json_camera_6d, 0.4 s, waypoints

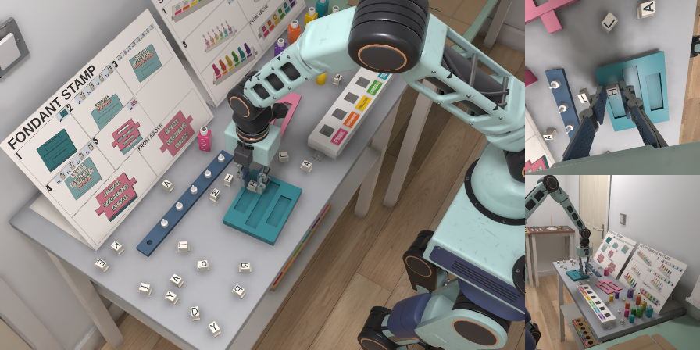R -20 13 1318, -1 55 84, 90 37 -24, 26. Base. Camera 1156, 0 -54 -84
{"arm": {"position": [-0.020, 0.013, 1.318], "rotation": [0.440, -0.750, 0.494, 0.898, 0.371, -0.237], "gripper": 0.026}, "base": [0.000, 0.000, 0.000]}

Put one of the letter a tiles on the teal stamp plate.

{"arm": {"position": [0.001, -0.012, 1.296], "rotation": [0.448, -0.746, 0.492, 0.894, 0.379, -0.239], "gripper": 0.026}, "base": [0.000, 0.000, 0.000]}
